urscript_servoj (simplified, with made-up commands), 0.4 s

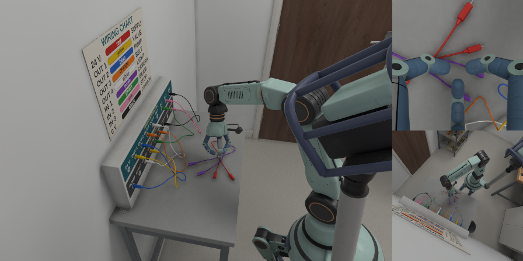R joints 17 8 95 19 83 -84, 398 -41 67, -21 33 -92, 49 85 20, 23, tips 0 -19 133, 17 10 133, -16 10 133. Torso joints 89. Base. Camera 131 664 829, 35 -68 -64, -89 -45 -2
servoj([0.2921, 0.1377, 1.6520, 0.3290, 1.4561, -1.4737])
rq_move(214)
set_thumb([0.000, -0.019, 0.133])
set_index([0.017, 0.010, 0.133])
set_middle([-0.016, 0.010, 0.133])
set_torso([0.089])
set_base([0.000, 0.000, 0.0000])

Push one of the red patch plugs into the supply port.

servoj([0.2463, 0.0868, 1.7109, 0.2371, 1.4832, -1.6782])
set_thumb([0.000, -0.020, 0.133])
set_middle([-0.017, 0.009, 0.133])
set_base([0.000, 0.000, 0.0002])
